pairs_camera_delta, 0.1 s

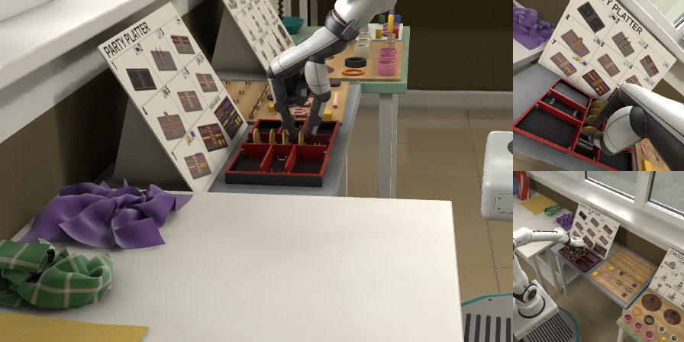R 80 -81 1559, 5 93 36, -96 -6 29, 3, tips 21 47 177, 23 80 180, 9 63 92, -14 60 82, -31 58 74. Base. Camera 1266, -4 -93 -35

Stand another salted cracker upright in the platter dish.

position x=+0 y=+0 z=+0 rotation rx=+0.0 ry=+0.0 rz=+0.1 grip=+4 thumb thumb_x=+0 thumb_y=+0 thumb_z=-1 index index_x=-1 index_y=+6 index_z=-2 middle middle_x=+0 middle_y=+0 middle_z=+5 ring ring_x=+0 ring_y=-3 ring_z=+6 little little_x=+0 little_y=-2 little_z=+6
